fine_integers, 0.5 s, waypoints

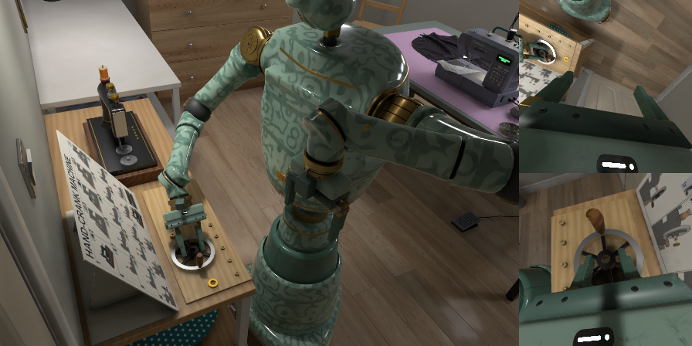R 422 -58 34, 17 69 -70, 97 -22 2, 44. L 338 258 381, 0 0 -100, 0 100 0, 110. Base. Camera 802 599 940, -53 -57 -63, -77 64 7
42200,-5795,3373,-19763,-15874,-8362,4401,33831,25819,38116,3,31370,6,11000,0,0,0

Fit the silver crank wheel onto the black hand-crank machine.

42165,-5717,3129,-19761,-15868,-8365,2201,33835,25815,38116,3,31370,7,11000,-3,1,0
